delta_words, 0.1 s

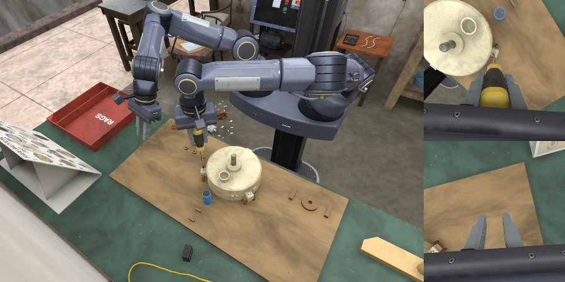R -268 628 601, -24 94 -25, -72 0 69, 24. L -79 597 539, 0 100 0, -99 0 -16, 29. Base. Camera 1673, -5 75 66, 100 7 0

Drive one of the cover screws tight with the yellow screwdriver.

L down 3 ccw 18 close 29 B500500500
